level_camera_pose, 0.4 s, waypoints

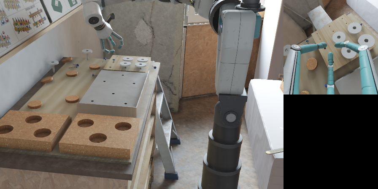R -129 548 1723, 29 72 63, 40 51 -76, 26, tips 0 -19 199, 17 10 199, -17 9 199. Base. Camera 690, 1 43 90, 100 -1 0
R468637681529572563540551424026t500500500i500500500m500500500 B500500500

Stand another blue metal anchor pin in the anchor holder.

R463636670519589541575514435026
